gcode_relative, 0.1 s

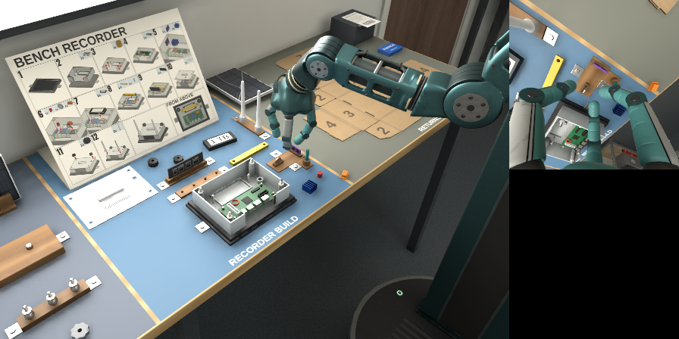R 206 -460 870, 0 -1 -100, -1 100 -1, 33, tips 0 -40 152, 15 9 152, -14 8 152. Base. Camera 846 68 1486, -54 -54 -65, -71 70 1

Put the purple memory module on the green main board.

G91 G1 X-7.6 Y-3.1 Z-3.9 A0.0 B0.0 C0.0 S32.6
